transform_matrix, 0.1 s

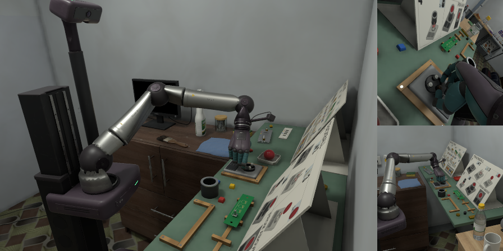R 581 154 24, 0 0 -100, -4 -100 0, 10, tips 17 30 106, 18 65 108, 6 44 74, -10 40 66, -21 39 59. Base. Camera 630 -694 501, -27 90 -34, 96 27 -6
matrix: 0.999 -0.036 0.002 0.581 -0.036 -0.999 0.000 0.154 0.002 0.000 -1.000 0.024; gripper: 0.010; thumb: 0.017 0.030 0.106; index: 0.018 0.065 0.108; middle: 0.006 0.044 0.074; ring: -0.010 0.040 0.066; little: -0.021 0.039 0.059
base: 0.000 0.000 0.000

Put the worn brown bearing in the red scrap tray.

matrix: 0.999 -0.036 0.002 0.581 -0.036 -0.999 -0.001 0.154 0.002 0.001 -1.000 0.021; gripper: 0.009; thumb: 0.017 0.029 0.106; index: 0.018 0.064 0.108; ring: -0.010 0.041 0.066
